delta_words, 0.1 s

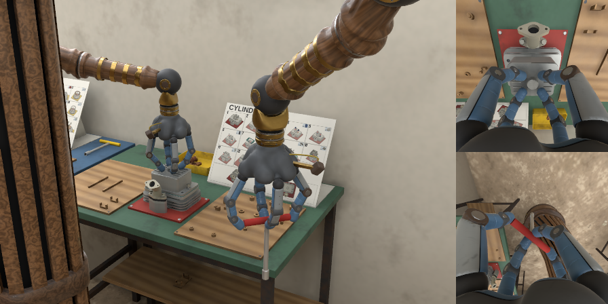R 86 569 1051, 0 100 0, -96 0 -28, 103, tips 0 -61 178, 14 0 178, 0 61 178, -13 0 178. L -186 681 1620, -1 100 0, -96 0 -28, 40, tips 0 30 177, 29 0 177, 0 -29 177, -30 0 178. Base. Camera 807, 0 36 93, 100 0 0

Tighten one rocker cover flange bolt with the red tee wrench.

R up 1 close 15t499530491i466500474m501459486r534500475 L left 1 up 4 open 10t500504502i505500502m500495502r494499502 B500500500
